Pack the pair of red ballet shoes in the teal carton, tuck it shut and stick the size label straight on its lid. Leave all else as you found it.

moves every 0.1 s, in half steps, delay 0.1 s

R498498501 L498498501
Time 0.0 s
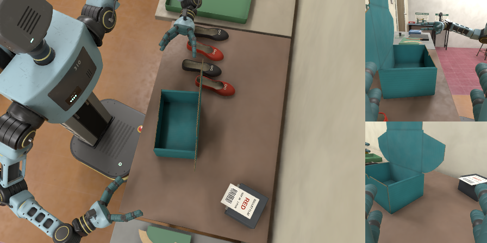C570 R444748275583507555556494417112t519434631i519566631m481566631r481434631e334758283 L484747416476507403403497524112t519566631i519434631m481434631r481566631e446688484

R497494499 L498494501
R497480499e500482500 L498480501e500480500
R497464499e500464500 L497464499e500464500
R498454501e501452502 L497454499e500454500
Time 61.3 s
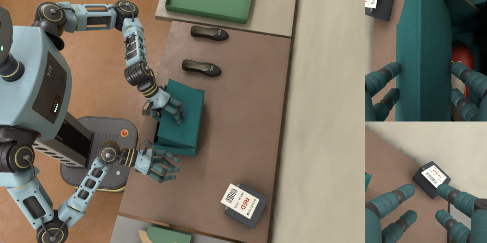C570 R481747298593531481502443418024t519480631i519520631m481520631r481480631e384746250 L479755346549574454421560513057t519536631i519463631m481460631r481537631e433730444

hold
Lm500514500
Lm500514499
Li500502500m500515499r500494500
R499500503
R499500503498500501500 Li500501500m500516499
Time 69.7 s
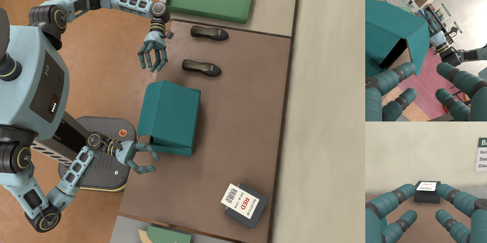C570 R463748304593493463463501407024t519480631i519520631m481520631r481480631e368757262 L458744395484520403434425496024t519520631i519480631m481480631r481520631e394734472

R525500496 L525498496 B488500500
R521500498 L521498496 B491500500
R514500497 L514500497 B494500500
R507500496 L510500497
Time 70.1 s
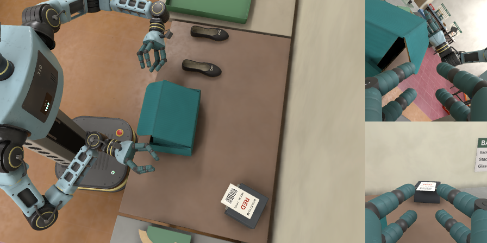C570 R463748304593493463463501407024t519480631i519520631m481520631r481480631e366758263 L458744395484520403434425496024t519520631i519480631m481480631r481520631e394735470

hold
R499498498
hold
hold
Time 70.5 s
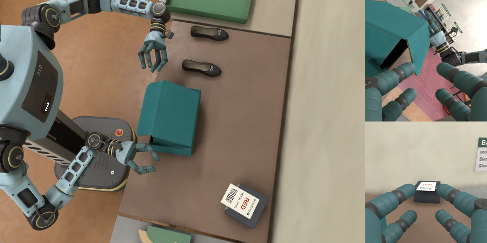C570 R463748303593493463463501407024t519480631i519520631m481520631r481480631e366758263 L459744395484520403434425495024t519520631i519480631m481480631r481520631e394735470

L496502497496498502500
L497506495493496504500
L497514490487492504500
L496520487481488507500
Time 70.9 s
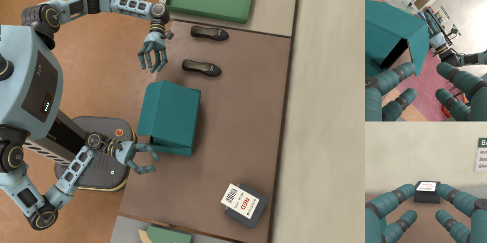C570 R463748303593493463463501407024t519480631i519520631m481520631r481480631e366758263 L459745394486516402435424497024t519520631i519480631m481480631r481520631e393737469

L494526483476484510500
L493530481472482512500
L494530479471482510500
L493528477473482509500
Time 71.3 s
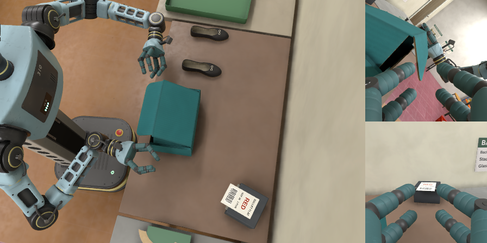C570 R463748303593493463463501407024t519480631i519520631m481520631r481480631e366758263 L459750391496499400440420504024t519520631i519480631m481480631r481520631e387743467

L495522471478486509500
L496516469483490506500
L497506463491494504500
L498500461
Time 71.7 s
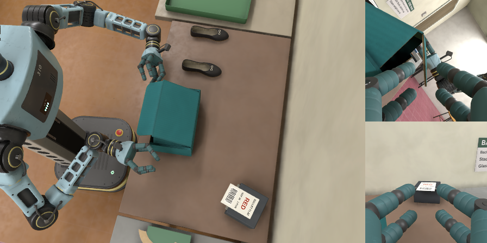C570 R463748303593493463463501407024t519480631i519520631m481520631r481480631e366758263 L458753386503487401443418509024t519520631i519480631m481480631r481520631e384749462

L498496461498498501500
L499494467
L499494476
L498496483
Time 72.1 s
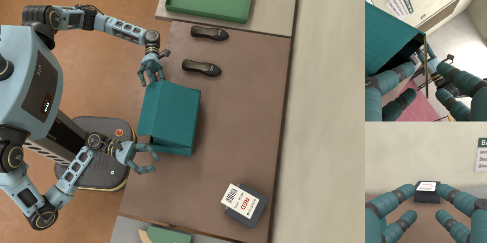C570 R463748303593493463463501407024t519480631i519520631m481520631r481480631e366758263 L459752380504486401443418509024t519520631i519480631m481480631r481520631e385751460

hold
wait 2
Lt500496500i500505500m500505500r500495500
hold
Lt500496500i500505500m500505500r500495500
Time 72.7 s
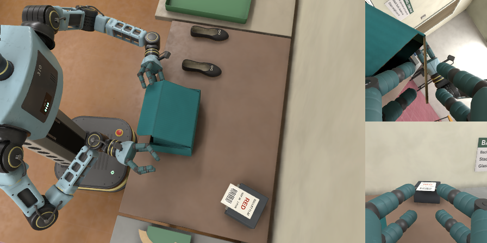C570 R463748303593493463463501407024t519480631i519520631m481520631r481480631e366758263 L459752379504486401443418509020t519518631i519481631m481482631r481518631e385751460

Lt500496500i500505500m500505500r500495500
Lt500496500i500505500m500505500r500495500
Lt500496500i500505500m500505500r500495500
Lt500496500i500505500m500505500r500495500
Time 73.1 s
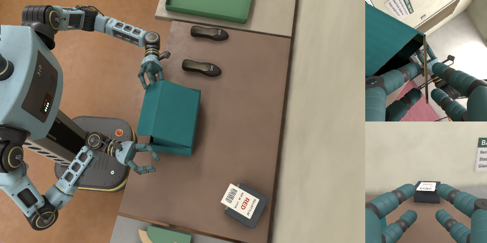C570 R463748303593493463463501407024t519480631i519520631m481520631r481480631e366758263 L459752379504486401443418509010t519513631i519487631m481488631r481513631e385751460

Lt500496500i500505500m500505500r500495500
Lt500496500i500505500m500505500r500495500
Lt500495500i500501500m500505500r500499500
Lt500495500m500500499
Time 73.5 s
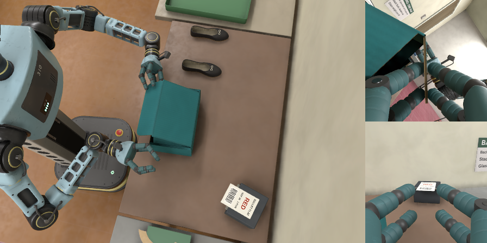C570 R463748303593493463463501407024t519480631i519520631m481520631r481480631e366758263 L459752379504486401444418509001t519508631i519491632m481492632r481509632e385751460

Lt500497499i500507497m500506497r500493497
Lt500494497i500514494m500512494r500486494
Lt500491494i500519490m500518491r500482491
Li500518491
Lr500484492
L497498499t500492496i500516492m500516492
L499492498502500504500
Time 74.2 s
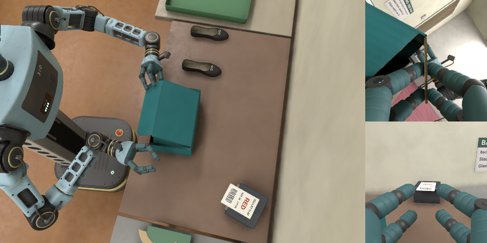C570 R463748303593493463463501407024t519480631i519520631m481520631r481480631e366758263 L459752379504486401444418509000t519507630i519493631m481493631r481507631e385751460

L502486499502500508500
L505474497503500514500
L510462497503500523500
L514452497504500530500
